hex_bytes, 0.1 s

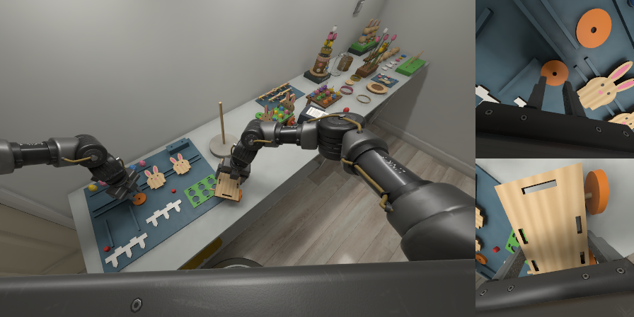R -39 679 384, -32 95 0, 95 32 -9, 99. L -428 690 316, 0 100 0, 30 0 95, 30. Base. Camera 751, 0 81 59, 100 0 0

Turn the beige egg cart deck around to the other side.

7F78227CA9BC7DB7A62FD800800800800800800BB0800800800
